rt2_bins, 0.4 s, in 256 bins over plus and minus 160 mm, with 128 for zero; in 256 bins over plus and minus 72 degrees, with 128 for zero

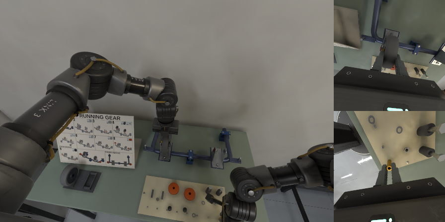R 275 -201 46, 0 0 -100, 99 -13 0, 13. L 534 80 188, 1 1 -100, 0 -100 -1, 30. Base. Camera 130 12 815, 68 10 -73, 15 -99 0

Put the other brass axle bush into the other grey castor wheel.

0 128 128 128 128 128 128 255 128 128 116 128 128 128 255 128 128 128
